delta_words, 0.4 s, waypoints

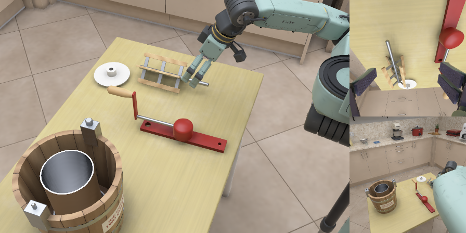R 68 747 843, -37 92 14, -43 -4 -90, 120. Base. Camera 887, 0 75 66, 100 0 0

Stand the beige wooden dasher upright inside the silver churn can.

R right 32 down 46 away 48 tipaway 2 ccw 4 tipleft 1
